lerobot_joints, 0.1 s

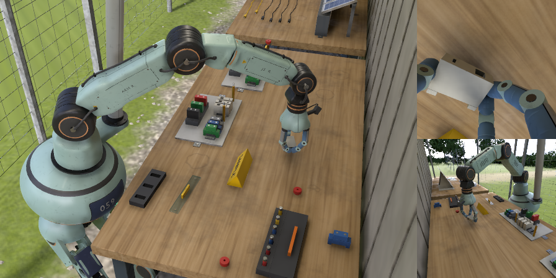R joints -41 45 63 -7 65 97, 463 416 44, 0 -1 -100, 61 -80 1, 36, tips 0 -63 146, 7 4 146, -7 4 146. Torso joints 228. Base. Camera 895 -664 935, -46 65 -60, 82 57 0
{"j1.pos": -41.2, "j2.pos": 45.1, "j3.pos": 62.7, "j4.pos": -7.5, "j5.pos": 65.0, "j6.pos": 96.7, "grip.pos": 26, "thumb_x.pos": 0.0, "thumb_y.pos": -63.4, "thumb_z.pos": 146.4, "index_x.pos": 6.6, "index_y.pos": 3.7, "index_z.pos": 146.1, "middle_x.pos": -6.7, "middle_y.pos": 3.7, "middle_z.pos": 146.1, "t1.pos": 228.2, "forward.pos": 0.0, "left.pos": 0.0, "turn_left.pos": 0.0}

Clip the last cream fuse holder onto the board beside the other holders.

{"j1.pos": -40.7, "j2.pos": 44.0, "j3.pos": 64.9, "j4.pos": -7.4, "j5.pos": 64.2, "j6.pos": 105.8, "grip.pos": 15, "thumb_x.pos": 0.0, "thumb_y.pos": -48.8, "thumb_z.pos": 146.9, "index_x.pos": 2.1, "index_y.pos": -5.0, "index_z.pos": 141.6, "middle_x.pos": -1.9, "middle_y.pos": -4.0, "middle_z.pos": 142.2, "t1.pos": 228.2, "forward.pos": 0.0, "left.pos": 0.1, "turn_left.pos": 0.0}
